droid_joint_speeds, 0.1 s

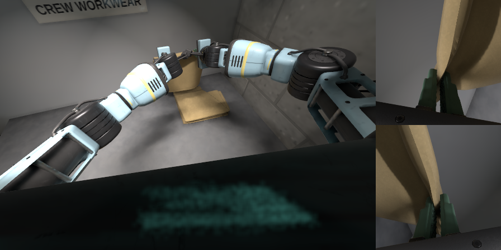R joints 99 23 -105 62 23 -28 -8, 776 -156 1086, 92 17 -35, 35 5 94, 8. L joints 80 -6 -65 48 -7 -62 -18, 745 15 1083, 92 16 -35, -34 -5 -94, 7. Torso joints 506. Base. Head -9 54. Camera 101 -12 1421, 58 -9 -81, -15 -99 0

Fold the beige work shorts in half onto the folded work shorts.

[0.00, -0.02, -0.01, -0.04, 0.02, 0.02, -0.01, 0.96, 0.01, -0.02, 0.00, -0.05, 0.00, 0.03, 0.00, 0.96, 0.000, 0.056, -0.119, -0.04, 0.00, 0.00]
